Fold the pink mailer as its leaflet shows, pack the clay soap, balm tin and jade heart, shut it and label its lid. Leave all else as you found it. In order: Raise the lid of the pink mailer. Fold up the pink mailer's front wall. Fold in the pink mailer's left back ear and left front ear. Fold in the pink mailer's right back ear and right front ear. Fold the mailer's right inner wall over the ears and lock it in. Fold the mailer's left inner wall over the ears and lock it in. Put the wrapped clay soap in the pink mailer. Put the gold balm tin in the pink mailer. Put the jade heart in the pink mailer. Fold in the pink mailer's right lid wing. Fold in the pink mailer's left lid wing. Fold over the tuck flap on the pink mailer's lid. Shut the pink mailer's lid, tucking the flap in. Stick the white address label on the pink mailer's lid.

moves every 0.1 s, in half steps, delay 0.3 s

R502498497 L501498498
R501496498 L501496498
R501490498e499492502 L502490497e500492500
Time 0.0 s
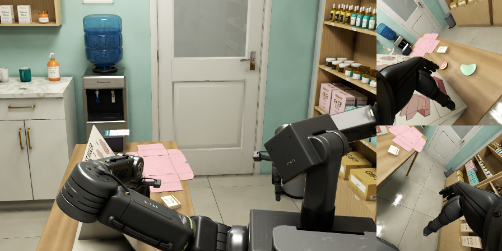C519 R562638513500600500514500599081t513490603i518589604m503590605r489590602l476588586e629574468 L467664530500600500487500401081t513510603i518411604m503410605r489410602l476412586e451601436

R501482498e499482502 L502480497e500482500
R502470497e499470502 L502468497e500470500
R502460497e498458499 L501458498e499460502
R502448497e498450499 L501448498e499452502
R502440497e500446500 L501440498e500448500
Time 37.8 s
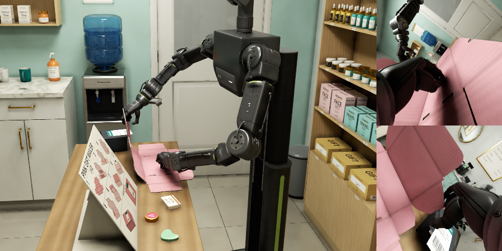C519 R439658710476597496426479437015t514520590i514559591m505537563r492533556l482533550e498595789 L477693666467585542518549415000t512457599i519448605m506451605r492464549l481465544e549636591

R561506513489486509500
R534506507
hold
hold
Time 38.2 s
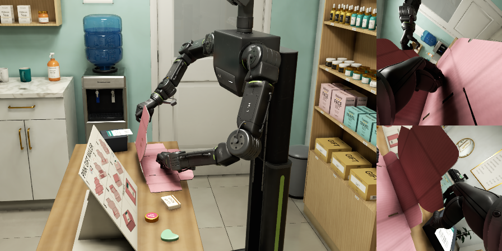C519 R453658712468594486434467432015t514520590i514558592m505537563r492533556l482533550e506588795 L477693666467585542518549415000t512457599i519448605m506451605r492464549l481465544e549636591

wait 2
Ri500499499
hold
R496504501i500500499
R494504500i499500500
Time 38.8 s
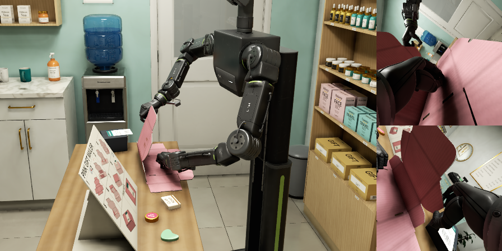C519 R454658713468593484435466432015t514520590i514558591m505537563r492533556l482533550e506587796 L477693666467585542518549415000t512457599i519448605m506451605r492464549l481465544e549636591

Ri500500501
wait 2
R525508506494494504500i500499500
R553514513491488510500
R577526516486486512500
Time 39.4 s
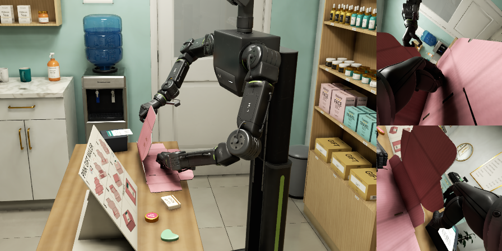C519 R454658713468593484435466432016t514520590i514559592m505537563r492533556l482533550e506588796 L477693666467585542518549415000t512457599i519448605m506451605r492464549l481465544e549636591

R583534516485488514500i500499499
R573536513487490508500e513502504
R560532511e508506501
R535522507
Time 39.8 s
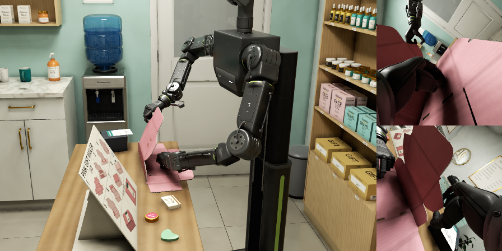C519 R462660714464590478441459430016t514520590i514559592m505537563r492533556l482533550e509585797 L477693666467585542518549415000t512457599i519448605m506451605r492464549l481465544e549636591

R512510502
R473480493497500489500
R436448490498502480500
R408424493500508475500i500499500
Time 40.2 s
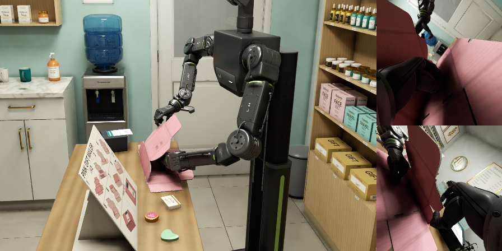C519 R471665716462588472445454431016t514520590i514559591m505537563r492533556l482533550e511586798 L477693666467585542518549415000t512457599i519448605m506451605r492464549l481465544e549636591

R408420500502514475500
R460450500501516485500
R525488493497516495500
R578526485496516501500
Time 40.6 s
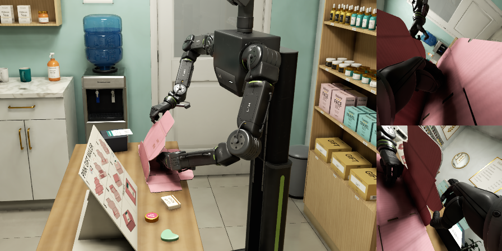C519 R462657715470592473438460432015t514520590i514559591m505537563r492533556l482533550e507579798 L477693666467585542518549415000t512457599i519448605m506451605r492464549l481465544e549636591

R603546474497516503500i500501500
R605560461498520499500
R601568449502526494500
R591574439504532489500
